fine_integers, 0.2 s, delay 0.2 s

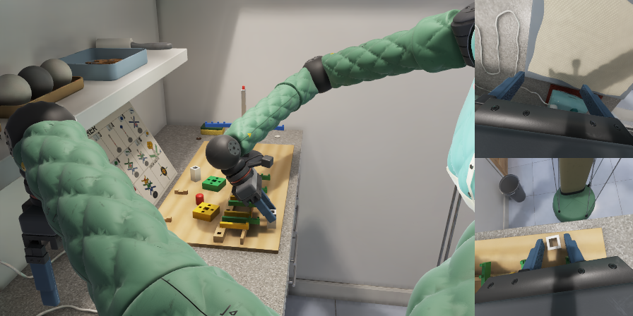R 548 -207 55, -57 -4 -82, -7 100 0, 40. L 807 304 244, 0 0 -100, 0 100 0, 110. Base. Camera 488 787 642, 13 -91 -40, -99 -14 -2
54792,-20679,5493,901,-25274,258,3965,80745,30393,24416,0,-31397,-3,11000,0,0,0

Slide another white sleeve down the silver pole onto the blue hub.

54623,-20688,4770,896,-25258,253,0,80761,30405,24403,0,-31396,-8,11000,0,0,0
